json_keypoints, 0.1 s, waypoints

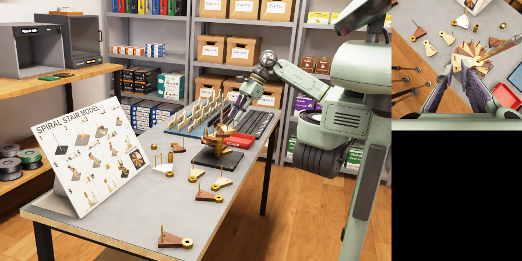R 585 -299 210, 31 39 -87, 78 -62 0, 18. Base. Camera 130 910 604, 44 -83 -34, -88 -48 4
{"arm": {"points": [547.3, -345.6, 314.3, 570.0, -286.9, 210.4, 599.4, -310.4, 210.4]}, "base": [0.0, 0.0, 0.000]}

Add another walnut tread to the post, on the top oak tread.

{"arm": {"points": [539.3, -350.1, 340.3, 555.7, -289.4, 236.3, 587.7, -309.8, 236.4]}, "base": [0.2, 0.1, 0.000]}
